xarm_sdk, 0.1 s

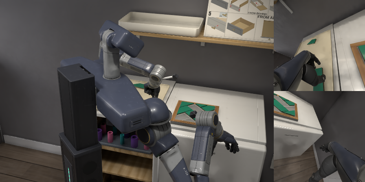R 382 -270 947, 0 0 -100, 100 0 0, 96, tips 15 -12 123, 21 106 124, 4 106 125, -13 107 122, -28 104 102. L 451 294 920, 1 0 -100, -36 -93 0, 23, tips 15 -20 124, 15 -73 125, 6 -43 74, -10 -40 66, -21 -39 60. Base. Camera -509 -1020 1808, 48 75 -46, 84 -54 1
right.set_servo_cartesian([382.4, -270.4, 946.9, -179.9, -0.2, 89.9])
right.set_gripper_position(850)
right.move_thumb(14.9, -12.1, 123.1)
right.move_index(21.1, 105.7, 124.2)
right.move_middle(3.9, 106.3, 125.3)
right.move_ring(-12.5, 106.7, 121.6)
right.move_little(-28.2, 104.4, 102.2)
left.set_servo_cartesian([450.6, 293.9, 919.6, -180.0, -0.5, -21.1])
left.set_gripper_position(205)
left.move_thumb(15.0, -20.1, 124.5)
left.move_index(15.4, -73.1, 125.1)
left.move_middle(6.0, -43.5, 74.5)
left.move_ring(-9.9, -40.2, 65.7)
left.move_little(-21.5, -39.4, 59.6)
base.move(0.0, 0.0, 0.0)

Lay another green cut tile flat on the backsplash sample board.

right.set_servo_cartesian([382.2, -270.1, 946.9, -180.0, -0.1, 89.9])
right.move_thumb(14.9, -12.0, 123.1)
left.set_servo_cartesian([428.2, 339.9, 919.1, -179.9, -0.2, -20.4])
left.set_gripper_position(206)
left.move_thumb(15.3, -20.4, 124.8)
left.move_index(15.4, -73.4, 125.5)
left.move_middle(6.0, -43.5, 74.6)
left.move_ring(-9.9, -40.2, 65.8)
left.move_little(-21.3, -39.4, 59.7)
base.move(-0.1, 0.0, 0.0)
